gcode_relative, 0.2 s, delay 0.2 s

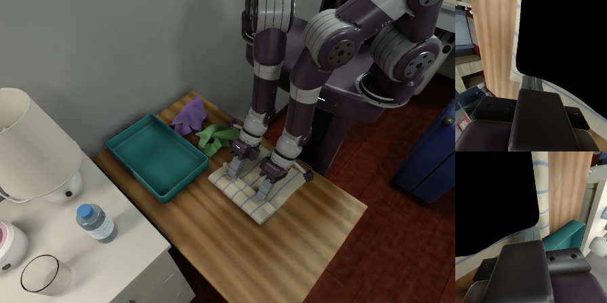R 353 -47 37, 57 0 -82, 82 0 57, 2. L 354 74 36, 58 0 -82, -82 0 -58, 2. Base. Camera 706 275 790, -43 -42 -80, -68 73 -2

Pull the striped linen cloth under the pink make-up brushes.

T1 G91 G1 X0.0 Y0.0 Z0.0 A0.0 B0.0 C0.0 S3.1
T2 G91 G1 X0.0 Y0.0 Z0.0 A0.0 B0.0 C0.0 S2.8
